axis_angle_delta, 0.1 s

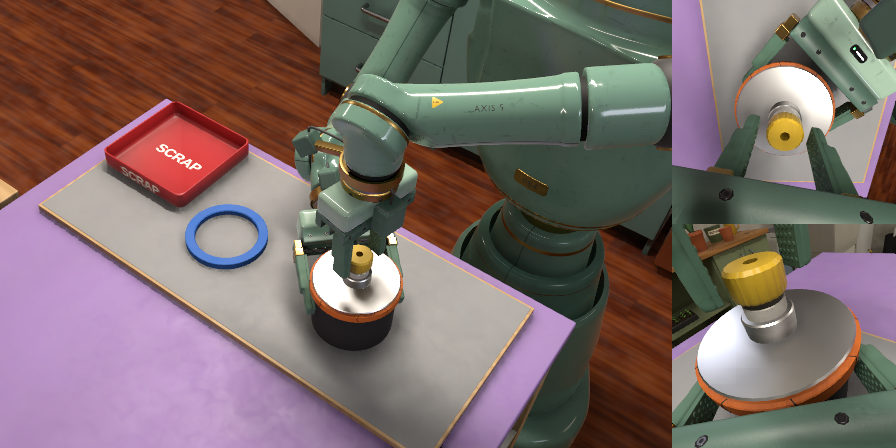R 555 -30 56, 57 76 -31, 80 -60 0, 104. L 555 -30 140, 0 -1 -100, -99 11 0, 47. Base. Camera 1065 325 847, -54 -42 -73, -66 75 6

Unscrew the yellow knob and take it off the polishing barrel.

right position: 0.0 0.0 0.0; rotation: -0.91 -0.42 0.04 0.2; gripper: 9.4
left position: 0.0 -0.1 0.3; rotation: 0.00 0.01 -1.00 8.1; gripper: 5.0
base: 0.0 0.0 0.0
